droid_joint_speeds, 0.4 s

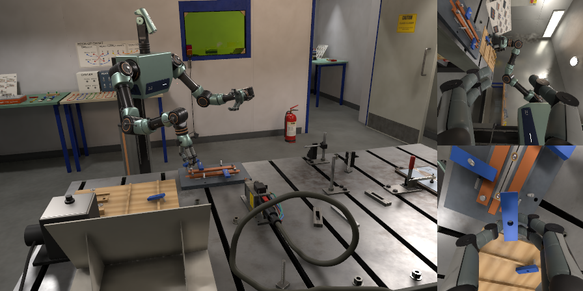R joints 27 23 84 25 -103 20, 571 -378 106, 14 4 -99, 92 -38 12, 18, tips 0 -17 145, 12 18 146, -12 18 146. L joints 30 19 74 107 -99 100, 546 143 295, -6 -100 -4, -7 -4 100, 64, tips 0 41 146, 12 -40 147, -12 -40 147. Torso joints 774. Base. Camera 1383 -1564 707, -45 83 -34, 88 47 -4

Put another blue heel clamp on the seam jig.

[0.26, -0.53, -0.24, -0.59, -0.15, 1.82, 0.97, 0.000, 0.000, 0.000, 0.000, 0.000, 0.000, 0.000, -0.003, -0.001, 0.00, 0.00, 0.00, 0.00, 0.00, 0.00, 0.49, 0.000, 0.000, 0.000, 0.000, 0.000, 0.000, 0.000, 0.000, 0.000, 0.000, 0.000, 0.000, 0.000]
